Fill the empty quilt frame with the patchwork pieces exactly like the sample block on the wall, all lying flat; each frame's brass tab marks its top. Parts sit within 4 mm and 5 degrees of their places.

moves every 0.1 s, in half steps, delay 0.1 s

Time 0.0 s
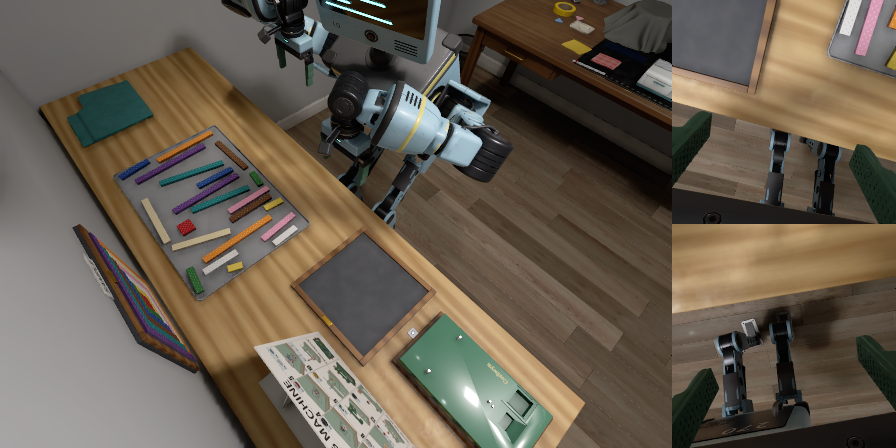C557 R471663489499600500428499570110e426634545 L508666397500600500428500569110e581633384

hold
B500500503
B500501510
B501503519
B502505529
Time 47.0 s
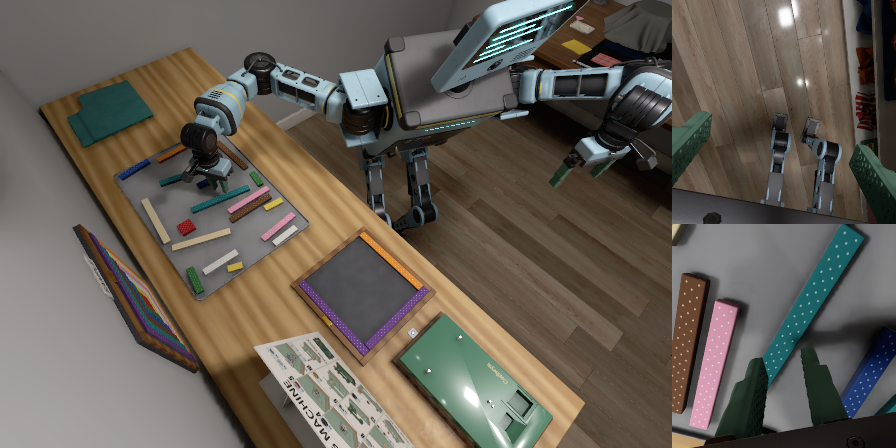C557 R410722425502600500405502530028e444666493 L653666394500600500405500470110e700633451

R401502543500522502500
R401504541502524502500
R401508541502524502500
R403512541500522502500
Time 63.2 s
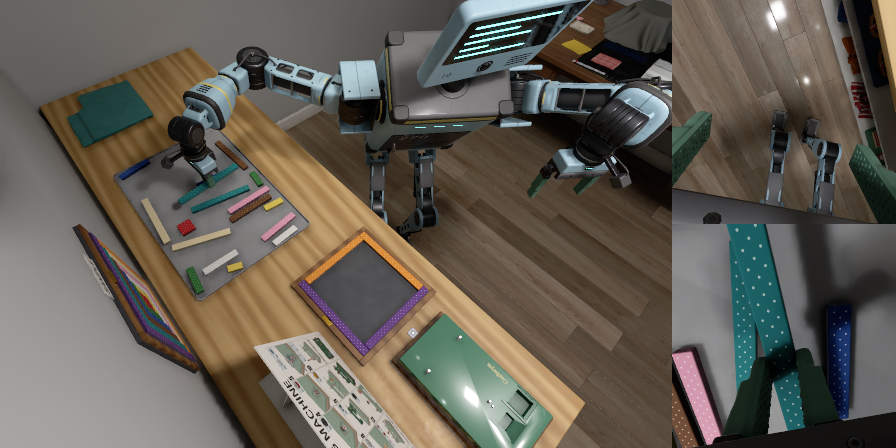C557 R405722427501600500425501566021e439664497 L637666382500600500401500487110e693633431

R581502426500468498500e487512459
R581500426500468498500e487512451
R579500428500468500500
R581500428500468500500
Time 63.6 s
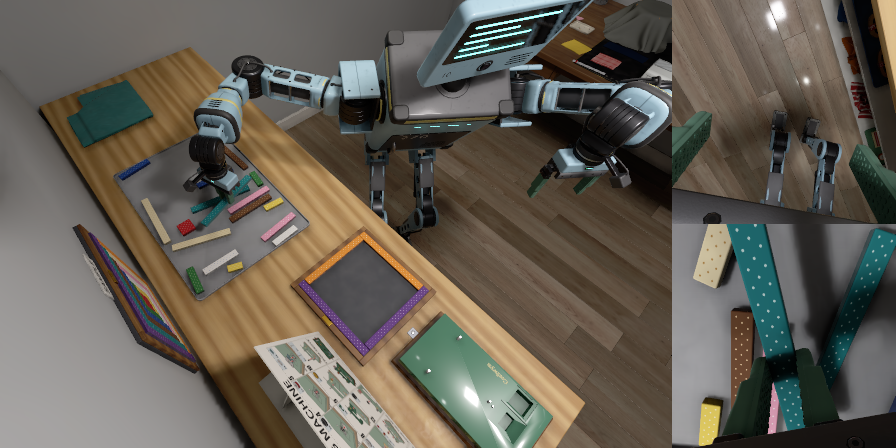C557 R422722412501600500411501546021e436665488 L637666382500600500401500487110e693633431

R581500428500468500500
R581500428500468500500
R581500426500466498500
R579502428498466498500
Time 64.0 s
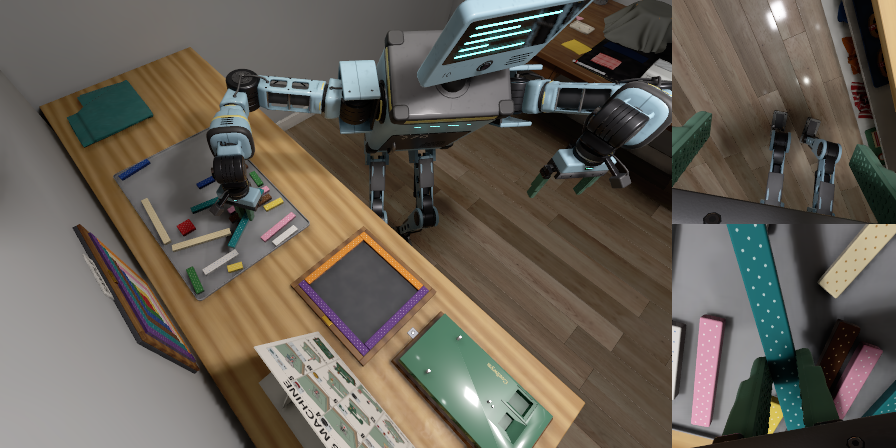C557 R440722396500600501403500524021e434667474 L637666382500600500401500487110e693633431

R581502428498468500500
R581500428500468500500
R581500428500468500500
R581500428500468500500
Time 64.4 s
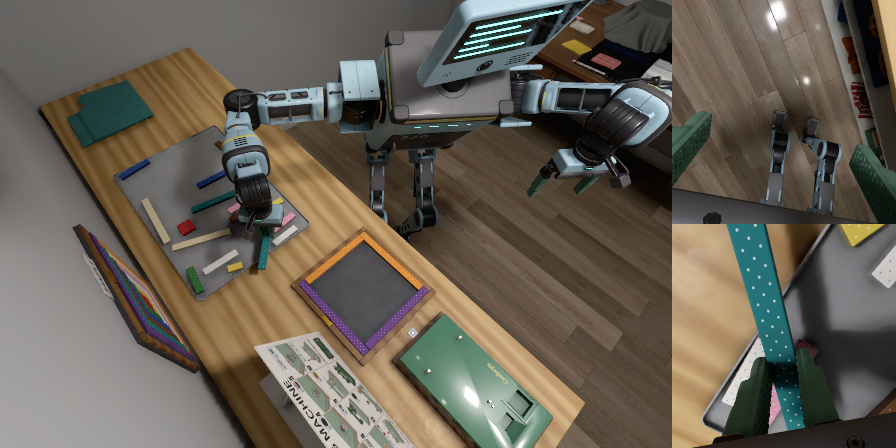C557 R457722380501600501400501499021e435671456 L637666382500600500401500487110e693633431

R579500428498468500500
R581500428498468500500e536512407
R581500428500468500500
R579498428500468500500
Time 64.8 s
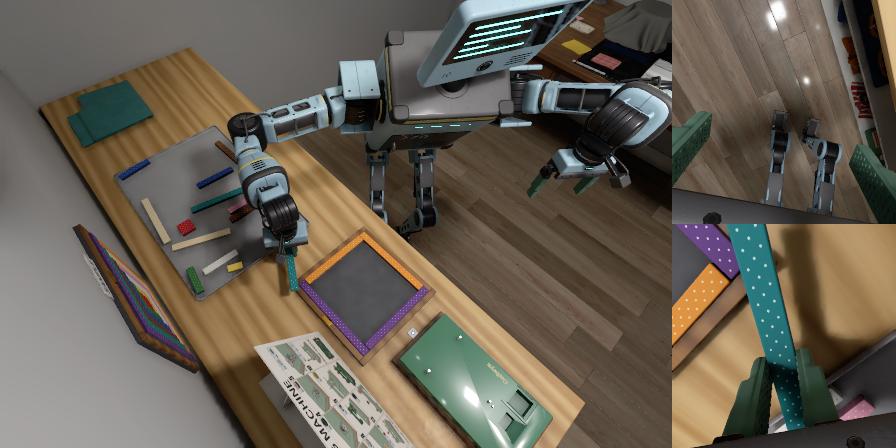C557 R474722365500600501403500475021e441675436 L637666382500600500401500487110e693633431

R581500428498466500500
R581504428498468500500
R579506430498468500500
R581510430500468500500e569502429
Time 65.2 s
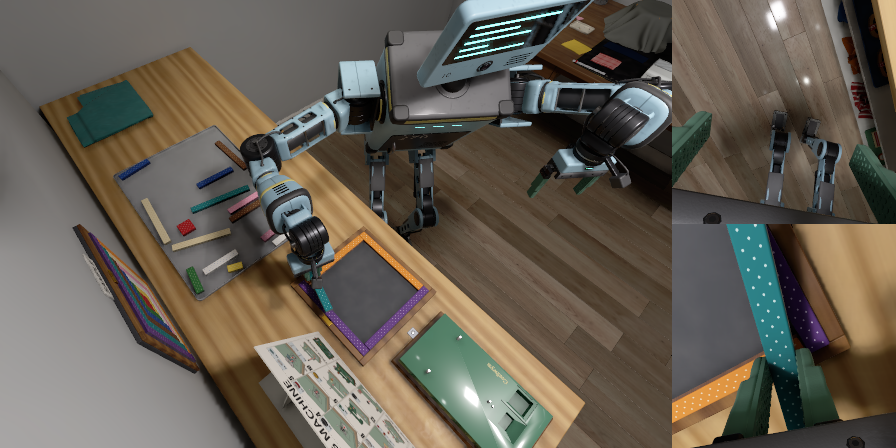C557 R491722349500600500412500452021e453677417 L637666382500600500401500487110e693633431

R577514431500468500500e575500431
R568516439498472500500
R553520454498480500500
R532516472498488500500
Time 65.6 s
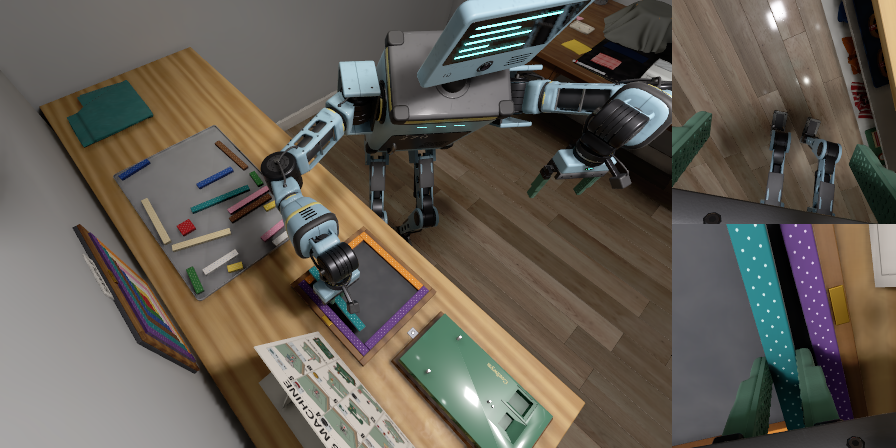C557 R508726334500600500425500433021e471678401 L637666382500600500401500487110e693633431

R517512485500492500500
R506506494
hold
hold
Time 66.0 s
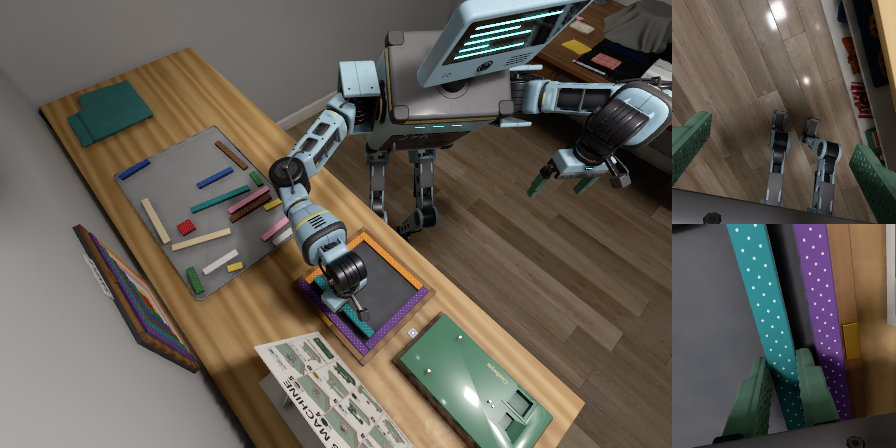C557 R510727332500600500428500431021e474679399 L637666382500600500401500487110e693633431

hold
R500508500498500498500
R498514500498500496500
R496512500
R498506502
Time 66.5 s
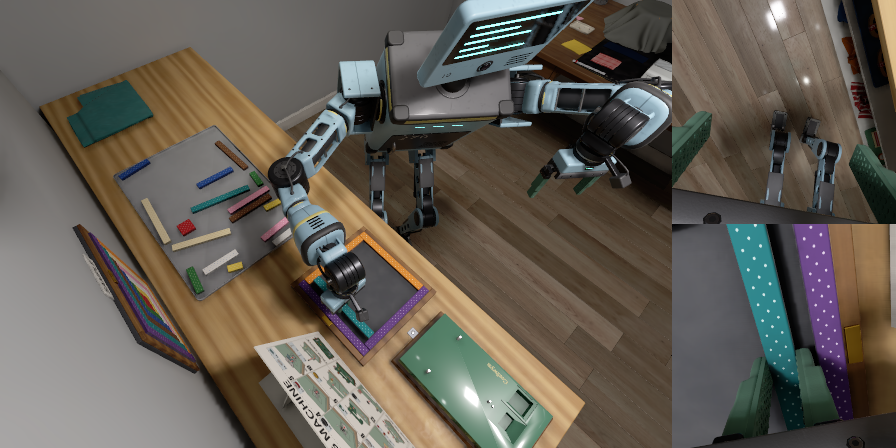C557 R509729332502600499428501431021e473680400 L637666382500600500401500487110e693633431

R500512502500500502500
R500518500502500504500
R500514500
R500506500
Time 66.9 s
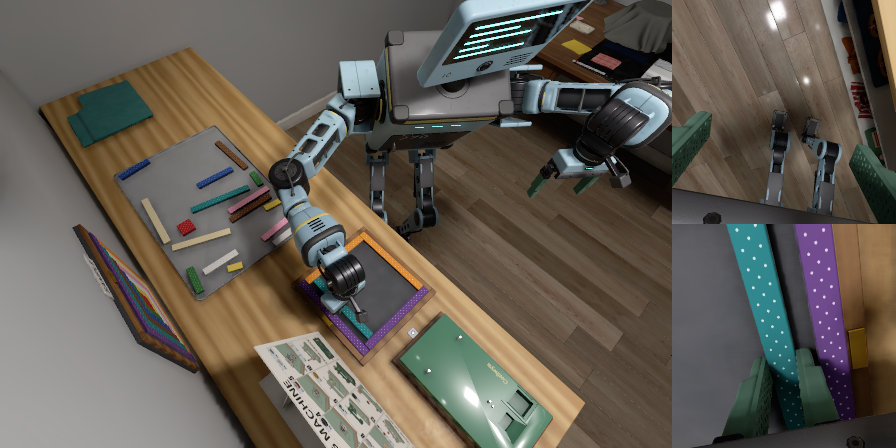C557 R509732332500600500428500431021e473681400 L637666382500600500401500487110e693633431

hold
hold
R500500500500500500510
R500500500500500500507
hold
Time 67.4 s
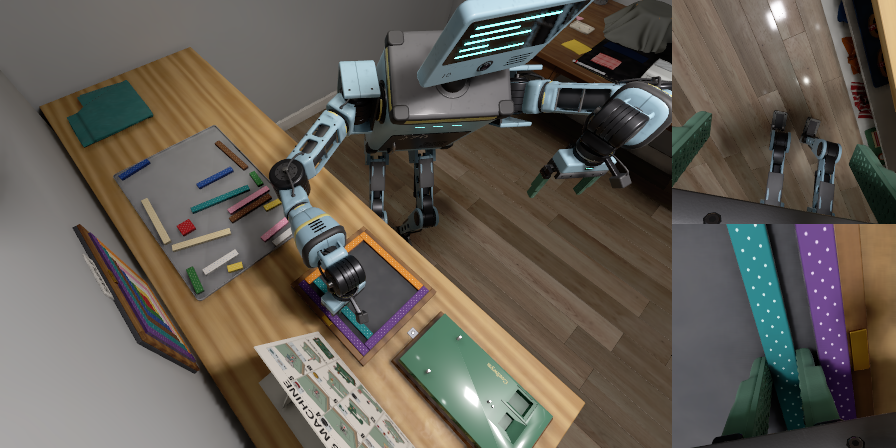C557 R509732332500600501428500431027e474681399 L637666382500600500401500487110e693633431

hold
R500496500494500506500
R500488500483500517500
R498488496479500521500
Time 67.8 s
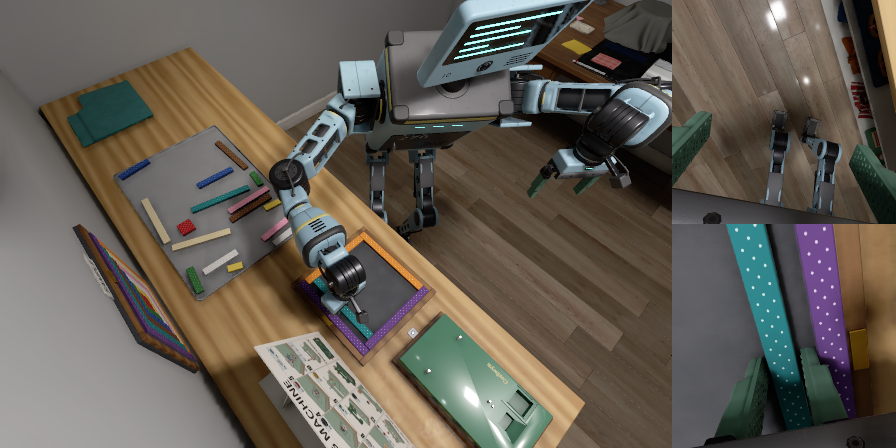C557 R509732332498600499428498431028e473681400 L637666382500600500401500487110e693633431

R487494487483500517500
R481498483489500511500
R483500485
R491500491
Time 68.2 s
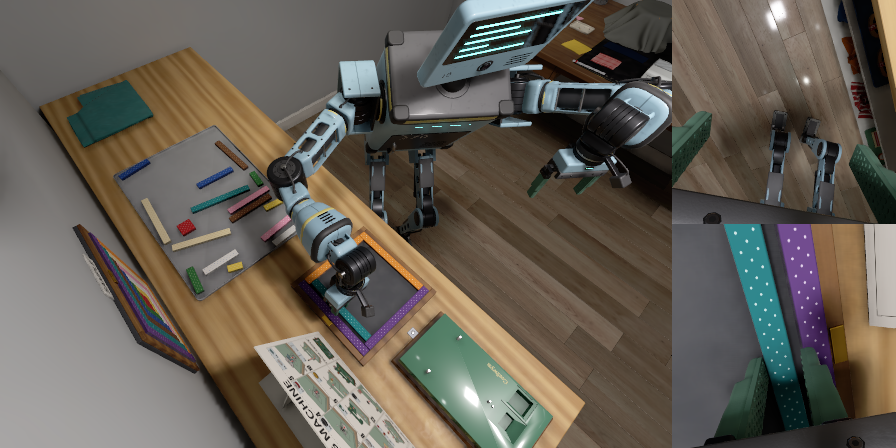C557 R507730330485598486429480432028e472680400 L637666382500600500401500487110e693633431

hold
hold
hold
hold
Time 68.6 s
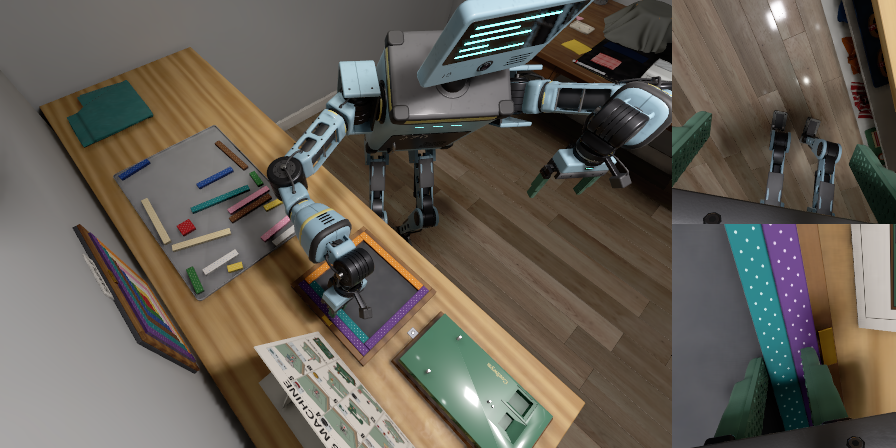C557 R506730329485598486429480432028e472680400 L637666382500600500401500487110e693633431

R509490507509500491500
R515480517517500483500
R502476524517506481500
R480476531515514483500e477490514
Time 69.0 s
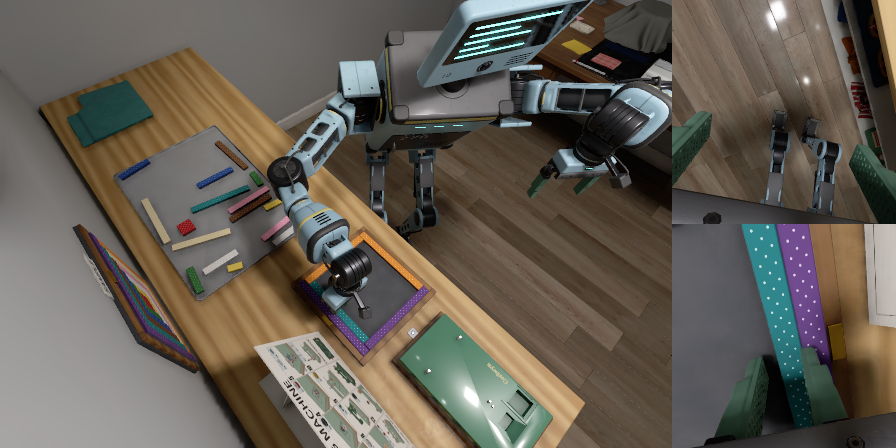C557 R508728331493600494428491431028e473679400 L637666382500600500401500487110e693633431

R459480541511522489500e458488529
R447484550508528493500
R438492558504532496500
R432494563500536498500
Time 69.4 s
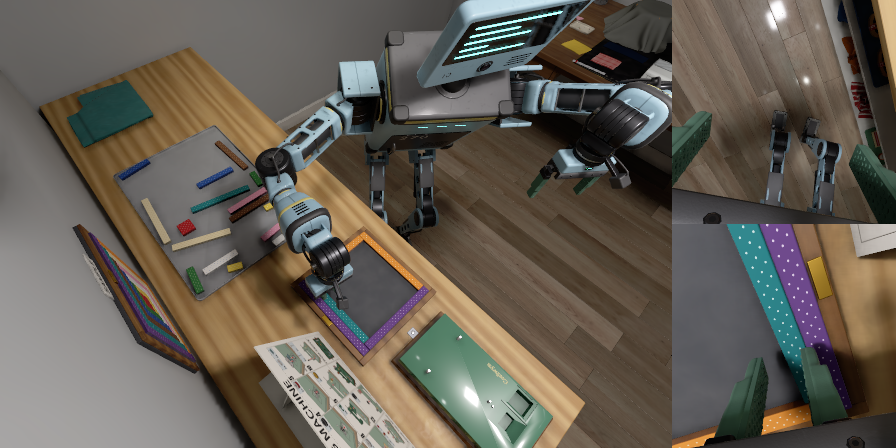C557 R497723343501600501415501447028e461678409 L637666382500600500401500487110e693633431

R428498565500538500500
R428500563502538500500
R430500563502536500500
R428500563500536500500
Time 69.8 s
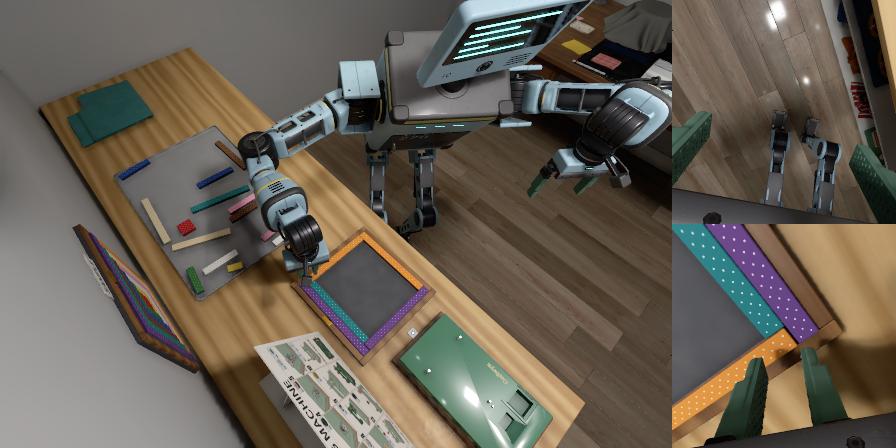C557 R482723357501600501404501473028e448677424 L637666382500600500401500487110e693633431

R428500563500536500500
R428500565502536500500
R430500563502536500500
R428500563500536500500
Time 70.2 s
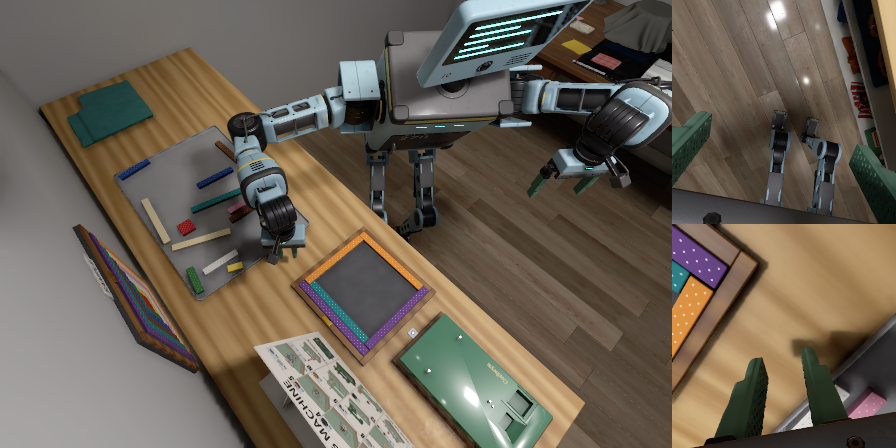C557 R469723369501600501400501497028e441675437 L637666382500600500401500487110e693633431

R428500563500536500500
R428500565500536500500
R428498563500536500500
R428498565502536500500
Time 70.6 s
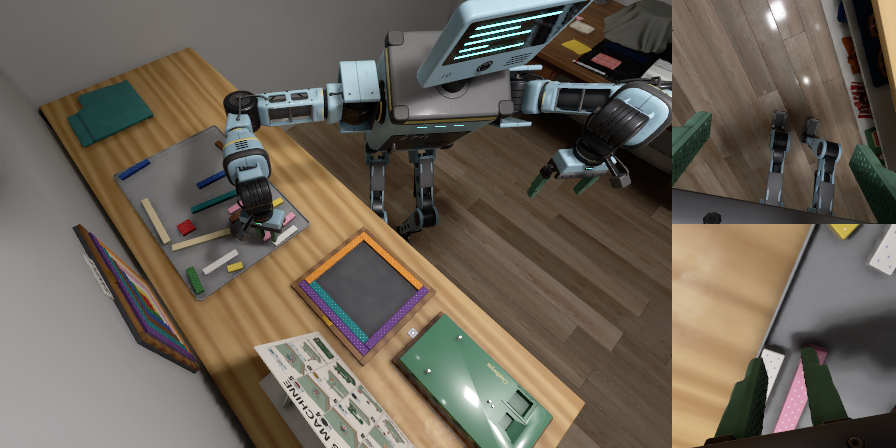C557 R452723385501600500404501527028e435670459 L637666382500600500401500487110e693633431

R428500565502536500500e493488577
R428500563500536500500
R428500563500538500500
R428502565500538500500
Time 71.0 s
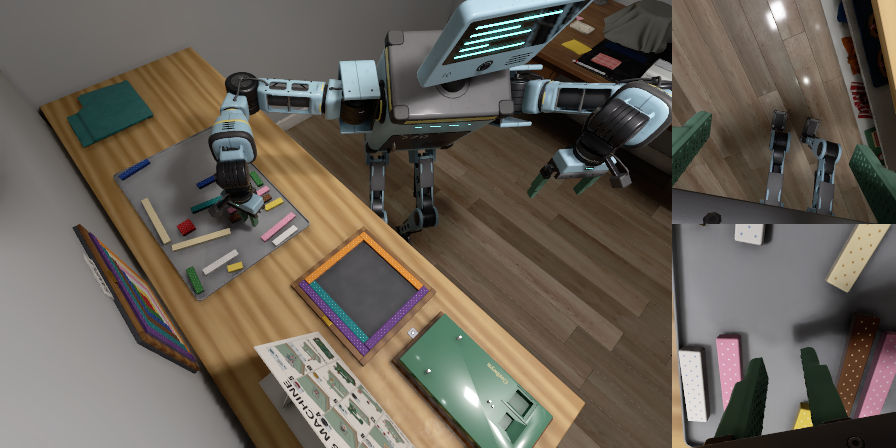C557 R436723399502600500415501552028e434667475 L637666382500600500401500487110e693633431

R428502565500536500500
R428504565500536502500
R430508563500536502500e509496549
R432512563502534500500
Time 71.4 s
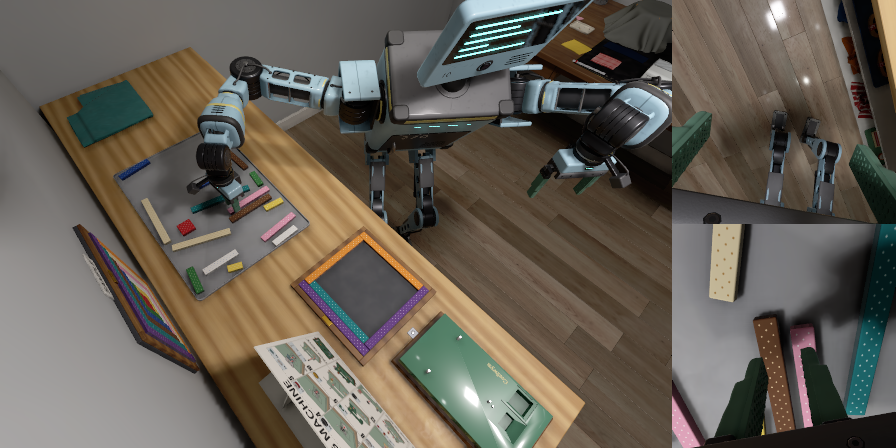C557 R423724411501600499430501571028e435664485 L637666382500600500401500487110e693633431

R440514554500530500500
R453516543500524500500
R470514526500516500500
R483510513500508500500
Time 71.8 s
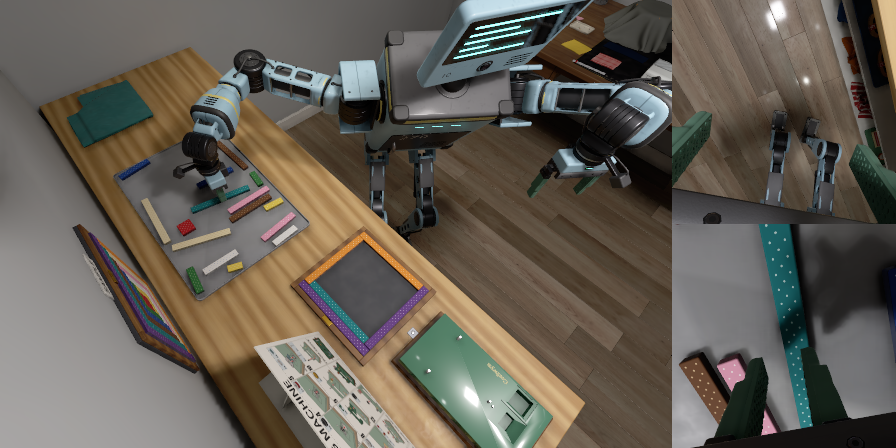C557 R411727422502600499447502585028e438664493 L637666383500600500401500487110e693633431

hold
R498502502
hold
hold
R502512500500500502500
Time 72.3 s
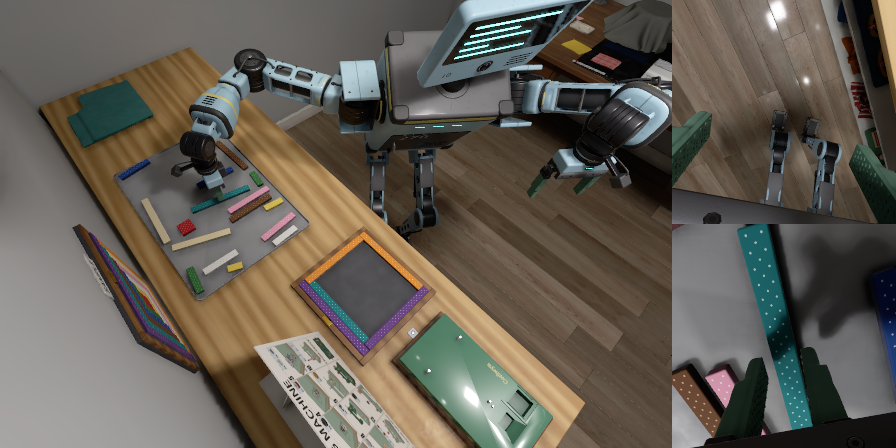C557 R410728423502600499448502585028e438664493 L637666382500600500401500487110e693633431

R502522500
R500526500
R500522500
R500514500
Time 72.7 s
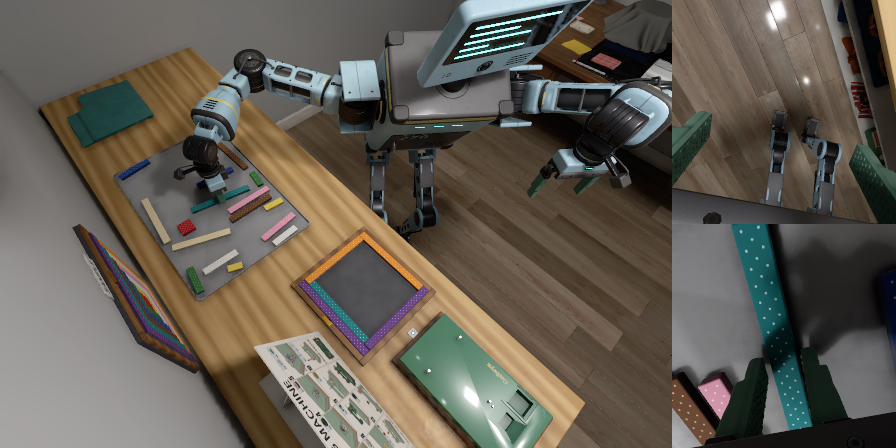C557 R411733423501600499448501585028e438664493 L637666382500600500401500487110e693633431

hold
hold
hold
R500500500500500500487
hold
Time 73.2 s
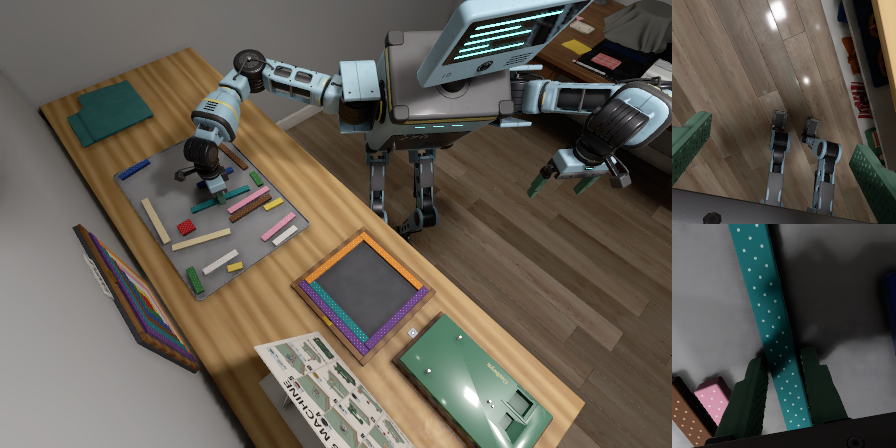C557 R411734423501600499448501585028e437664493 L637666382500600500401500487110e693633431

hold
hold
R500490500
R500470500500500500492e500502502
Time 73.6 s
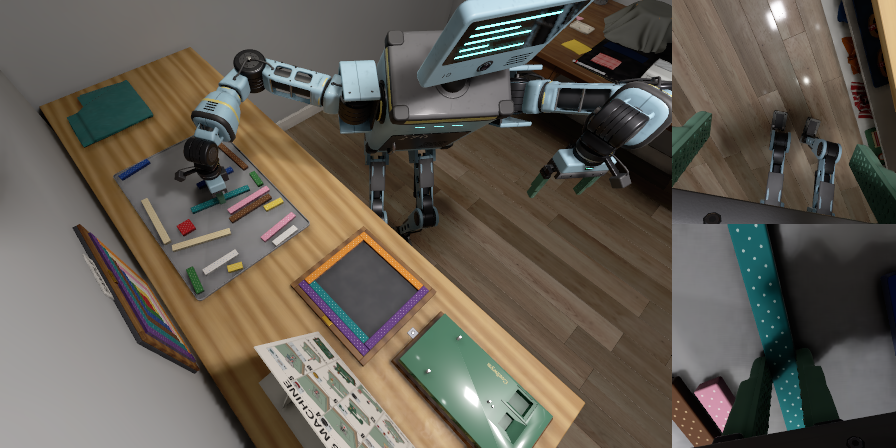C557 R411734423501600499448501585021e437664493 L637666382500600500401500487110e693633431

R510458495e500502502
R527454484
R548460473
R568470461502498500500
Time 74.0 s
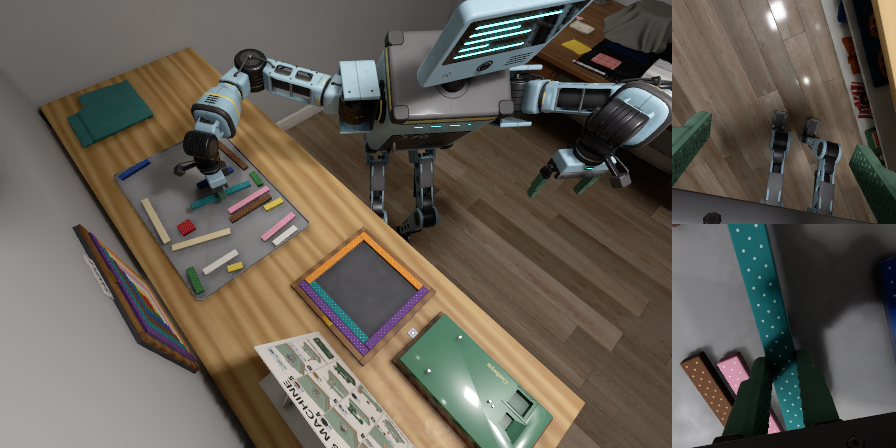C557 R416724420500600499448501585021e438663493 L637666382500600500401500487110e693633431

R583480452
R593488446500496498500
R598494443e489516457
R600498443
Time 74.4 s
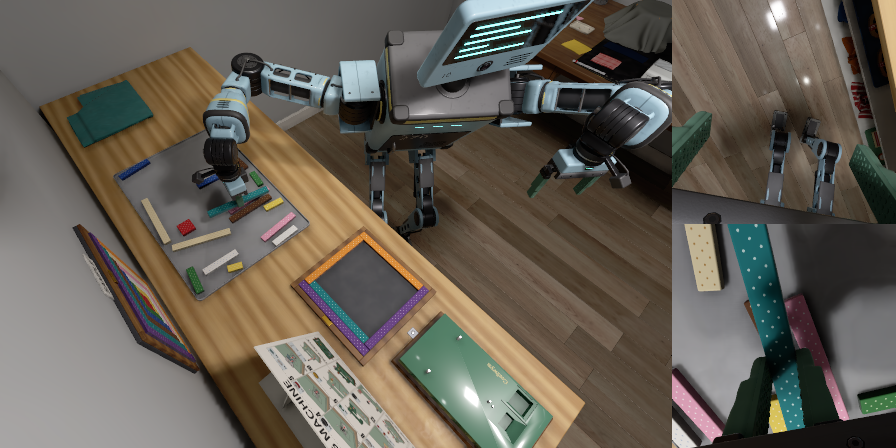C557 R432721410500600500446500584021e436663488 L637666382500600500401500487110e693633431

R600500443500498500500
R600500443500496500500
R600500443
R600500445500496498500
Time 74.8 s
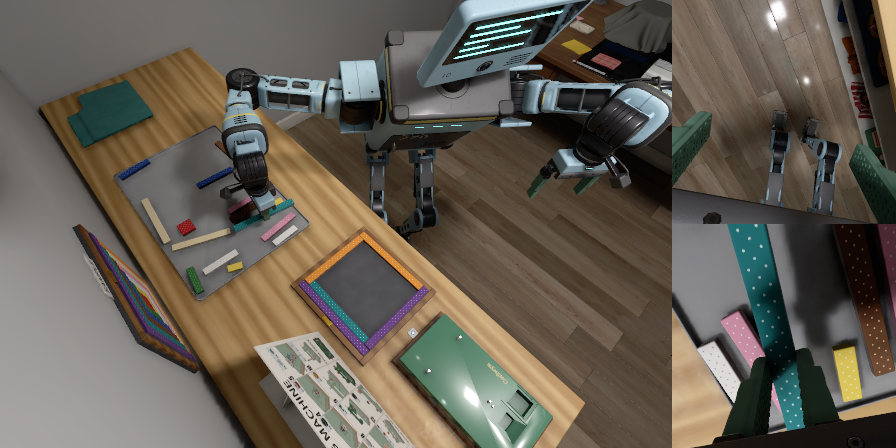C557 R453721398500600500444500583021e434666474 L637666382500600500401500487110e693633431

R600500445
R600500445500498500500
R600500443500498500500
R598502443500496500500
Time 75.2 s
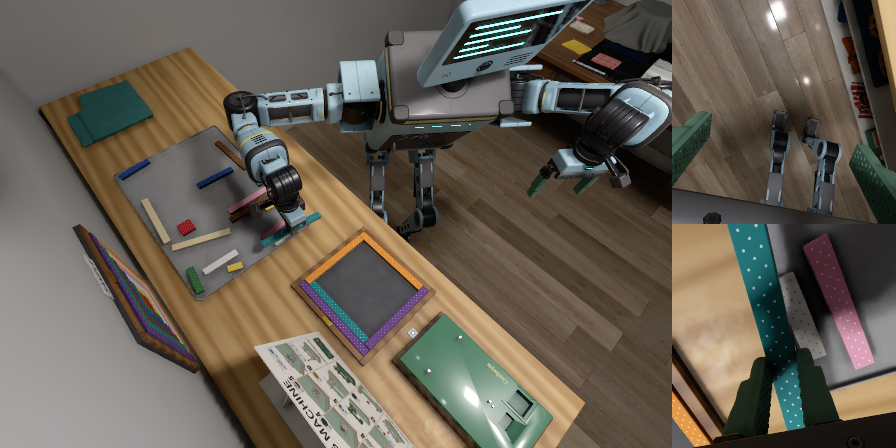C557 R475721386500600500443500582021e435671454 L637666382500600500401500487110e693633431

R597502445e535520401
R600500445500496498500
R600498445
R600500445500498500500
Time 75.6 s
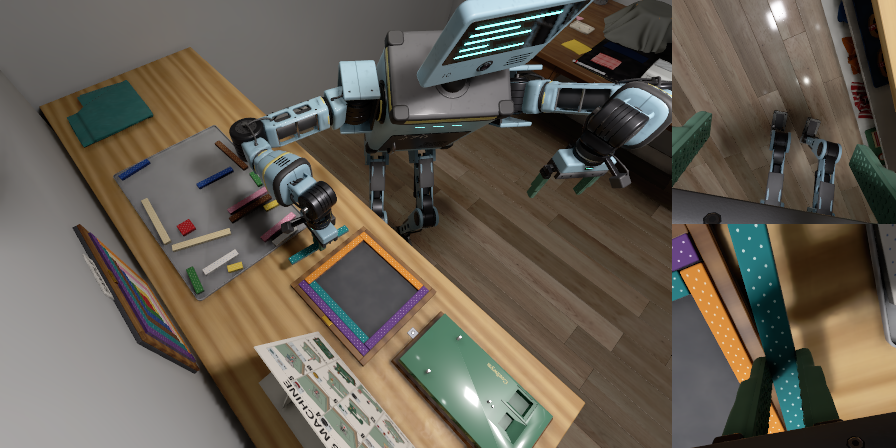C557 R496721374500600500441500580021e443676432 L637666382500600500401500487110e693633431

R599502445498498500500
R599504445498496500500
R599506445500496500500e577504423
R598508443
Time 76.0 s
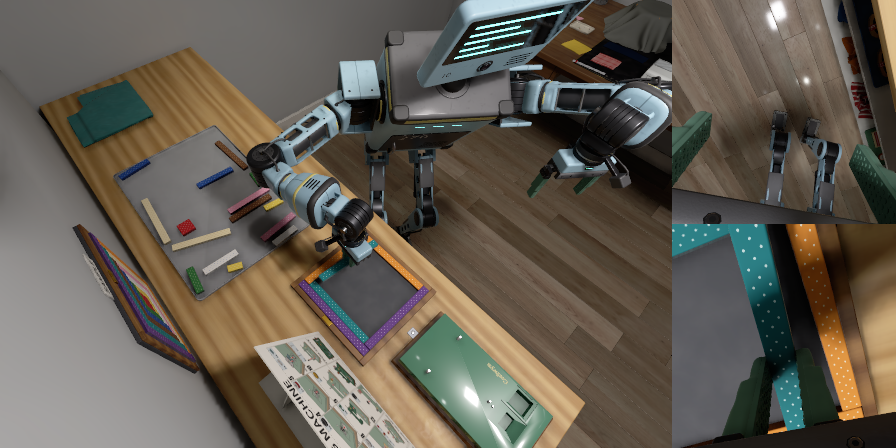C557 R517721361500600500439500579021e457680412 L637666382500600500401500487110e693633431

R591512450500498500500
R573514459
R550514471498498500500
R529512484
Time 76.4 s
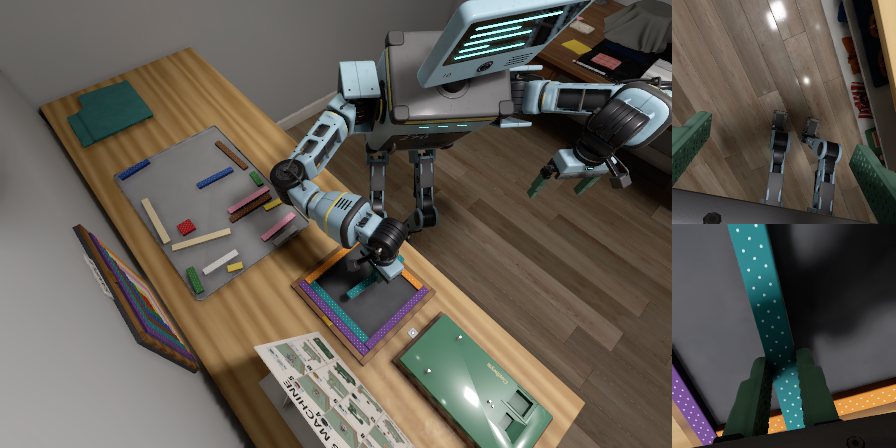C557 R534724351500600501438499579021e474681399 L637666382500600500401500487110e693633431

R514508493
hold
R502500500
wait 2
B503498503
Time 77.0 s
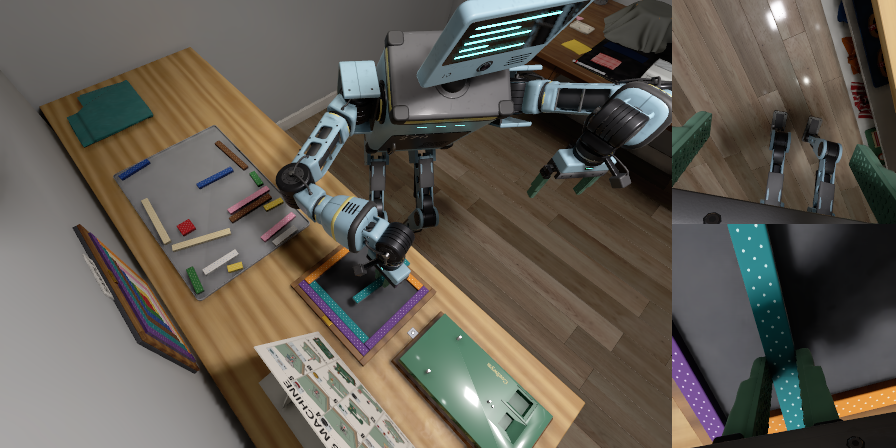C557 R537725349500600500438500578021e478682397 L637666382500600500401500487110e693633431

B510491511
B519483521
B525478527
B525478526
